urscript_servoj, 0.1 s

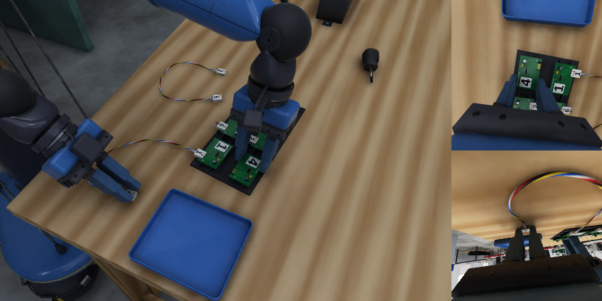R joints -23 -9 107 -12 -55 17, 511 -71 19, 70 12 -71, -16 99 0, 14. L joints -6 41 47 15 -87 95, 659 94 21, 0 -26 -97, -100 0 0, 39. Torso joints 668. Camera 808 -234 506, -32 52 -79, 85 52 -1
servoj([-0.4059, -0.1553, 1.8717, -0.2061, -0.9563, 0.2952]) # right
rq_move(217) # right
servoj([-0.1089, 0.7214, 0.8173, 0.2629, -1.5149, 1.6634]) # left
rq_move(150) # left
set_torso([0.668])

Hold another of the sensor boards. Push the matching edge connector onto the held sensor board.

servoj([-0.4058, -0.1539, 1.8945, -0.2027, -0.9802, 0.2890]) # right
rq_move(255) # right
servoj([-0.1088, 0.7219, 0.8155, 0.2631, -1.5138, 1.6630]) # left
rq_move(177) # left
